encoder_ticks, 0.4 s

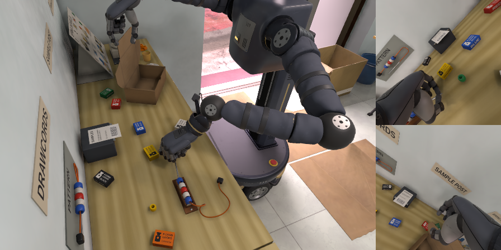R joints 105 -1 -71 69 62 -99 64, 588 86 300, 0 0 -100, 100 0 0, 21, tips 15 22 124, 15 72 125, 6 44 75, -10 40 66, -21 39 59. L joints 28 73 -36 118 46 -60 39, 513 357 13, 8 7 -99, -100 6 -7, 0, tips 18 -38 106, 20 -52 108, 6 -45 65, -10 -42 58, -21 -41 53. Torso joints 474. Base. Camera 625 849 628, -23 -70 -68, -95 30 1
3238,2032,1244,2831,2749,921,2778,21,15,22,124,15,72,125,6,44,75,-10,40,66,-21,39,59,2369,2877,1643,3394,2566,1360,2496,0,18,-38,106,20,-52,108,6,-45,65,-10,-42,58,-21,-41,53,474,0,0,2048

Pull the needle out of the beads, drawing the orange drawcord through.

3238,2032,1244,2831,2749,921,2777,21,15,22,124,15,72,125,6,44,75,-10,40,66,-21,39,59,2360,2886,1638,3431,2579,1380,2469,0,19,-42,105,20,-48,105,6,-44,66,-10,-41,58,-21,-41,52,474,0,0,2048
